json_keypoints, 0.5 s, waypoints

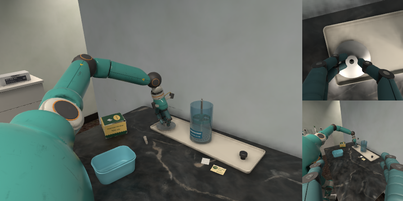R 430 -216 360, 1 98 -22, 100 0 2, 126, tips 0 -75 146, 12 74 147, -12 74 147. L 492 592 34, 23 6 -97, 24 -97 0, 21, tips 0 19 145, 12 -19 147, -12 -20 147. Base. Camera 217 -264 508, 22 90 -37, 96 -26 -6
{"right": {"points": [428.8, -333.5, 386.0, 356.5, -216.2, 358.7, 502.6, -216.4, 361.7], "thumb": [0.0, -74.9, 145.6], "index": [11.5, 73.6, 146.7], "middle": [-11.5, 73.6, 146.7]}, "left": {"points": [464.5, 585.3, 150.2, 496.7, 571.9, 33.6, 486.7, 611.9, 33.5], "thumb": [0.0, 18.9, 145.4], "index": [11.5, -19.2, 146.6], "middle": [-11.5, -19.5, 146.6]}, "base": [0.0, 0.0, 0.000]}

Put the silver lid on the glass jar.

{"right": {"points": [428.8, -333.5, 385.9, 356.5, -216.2, 358.6, 502.6, -216.4, 361.7]}, "left": {"points": [465.7, 584.0, 163.8, 496.0, 578.8, 47.1, 490.1, 602.3, 47.1], "thumb": [0.0, 7.2, 141.6], "index": [11.5, -13.6, 144.3], "middle": [-11.5, -11.3, 144.6]}, "base": [0.2, 0.0, -0.001]}
